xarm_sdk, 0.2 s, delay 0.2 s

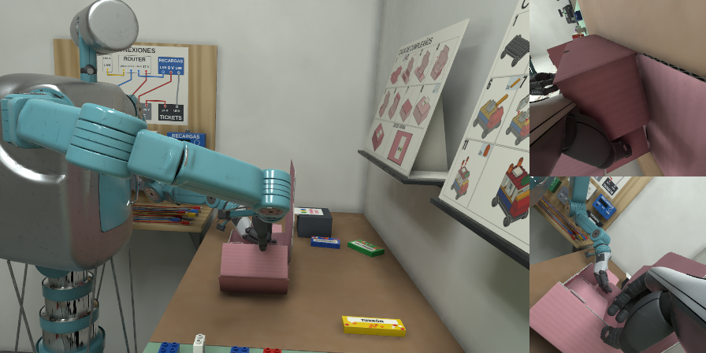R 517 -155 142, 1 35 -94, -1 94 35, 16, tips 15 31 123, 21 61 125, 4 62 125. L 535 115 41, 89 -1 -46, 1 100 -1, 0, tips 15 -40 124, 22 -51 125, 5 -52 125. Base. Camera 532 -1022 450, -2 98 -19, 100 3 4
right.set_servo_cartesian([517.0, -154.9, 142.2, 159.7, 0.5, -179.8])
right.set_gripper_position(145)
right.move_thumb(14.9, 30.5, 123.3)
right.move_index(21.1, 61.5, 125.2)
right.move_middle(4.1, 62.3, 125.1)
left.set_servo_cartesian([534.6, 115.2, 40.7, -179.0, 62.8, -179.7])
left.set_gripper_position(0)
left.move_thumb(15.0, -39.9, 124.0)
left.move_index(21.8, -51.5, 125.5)
left.move_middle(5.1, -51.7, 125.0)
base.move(0.0, 0.0, 0.0)

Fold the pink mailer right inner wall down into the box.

right.set_servo_cartesian([515.4, -216.9, 130.8, 145.1, 0.2, -181.3])
right.set_gripper_position(289)
right.move_thumb(14.9, 22.9, 123.7)
right.move_index(21.1, 71.2, 125.2)
right.move_middle(4.1, 71.4, 125.1)
left.set_servo_cartesian([533.2, 116.0, 31.2, -180.0, 64.7, -180.6])
left.move_thumb(19.7, -70.9, 108.0)
left.move_index(18.9, -30.9, 115.4)
left.move_middle(5.0, -42.0, 119.5)
base.move(0.2, 0.0, 0.0)
